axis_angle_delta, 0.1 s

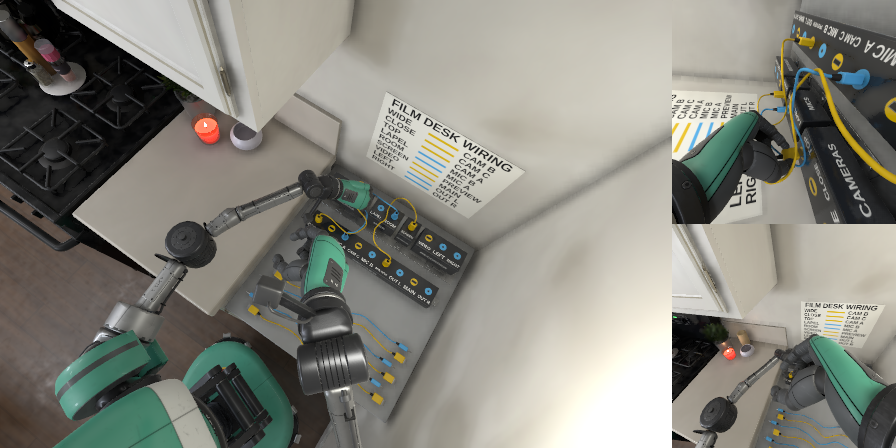R 474 119 509, -20 64 -74, 95 30 0, 16, tips 15 25 124, 15 69 125, 6 43 74, -10 40 66, -22 39 59. L 817 224 95, 67 15 -72, -32 94 -10, 7, tips 13 -31 125, 15 -61 126, 7 -45 62, -10 -43 56, -22 -42 50. Base. Camera 400 -21 1028, 29 23 -93, 77 -63 8

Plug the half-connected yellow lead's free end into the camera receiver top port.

right position: 0.0 0.0 0.0; gripper: 1.6; thumb: 0.0 0.0 0.0; index: 0.0 0.0 0.0; middle: 0.0 0.0 0.0; ring: 0.0 0.0 0.0; little: 0.0 0.0 0.0
left position: 0.0 0.1 -0.2; rotation: 0.91 0.42 -0.01 1.5; gripper: 0.0; thumb: 0.3 -1.9 -0.6; index: 0.3 1.9 -0.7; middle: 0.0 0.0 0.0; ring: 0.0 0.1 0.0; little: 0.0 0.0 0.0
base: 0.0 0.0 0.0
